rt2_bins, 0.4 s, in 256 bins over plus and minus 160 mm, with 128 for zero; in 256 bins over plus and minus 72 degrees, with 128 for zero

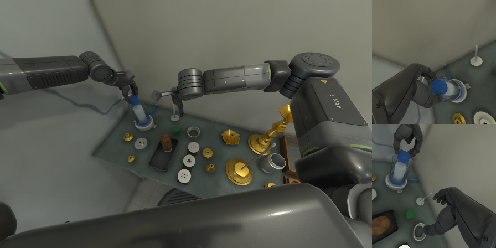R 452 -32 230, 0 0 -100, 98 19 0, 76, tips 15 1 124, 21 92 126, 4 92 126, -13 93 121, -28 93 108. L 560 187 217, -12 4 -99, -94 31 12, 34, tips 14 -21 124, 23 -72 126, 5 -69 125, -10 -43 56, -22 -42 50. Base. Head -8 55. Camera 65 -9 649, 57 -9 -82, -15 -99 0

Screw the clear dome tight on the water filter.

0 128 128 128 128 128 128 52 128 128 128 128 128 128 128 128 128 128 128 128 128 128 128 129 126 127 128 128 66 203 128 128 128 128 128 128 128 128 128 128 128 128 128 128 128 128 128 128 128 128
